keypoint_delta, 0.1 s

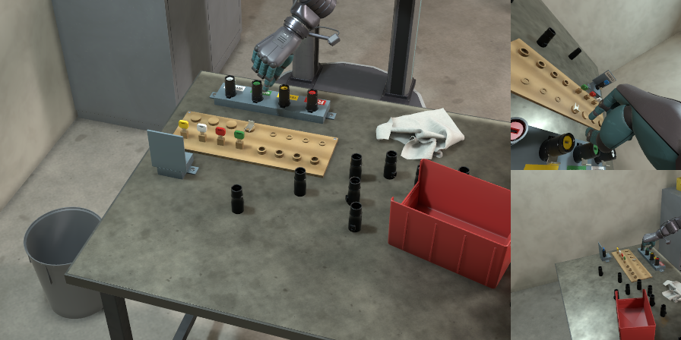R -3 1105 1573, -34 94 -1, -59 -22 -77, 0, tips 14 31 122, 22 58 122, 5 29 74, -8 31 75, -17 31 66. Base. Camera 1192, -2 66 75, 100 3 0

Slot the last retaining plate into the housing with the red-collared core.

R474526465506501509504502510t500500499i500500500m500500500r500500500l500500501
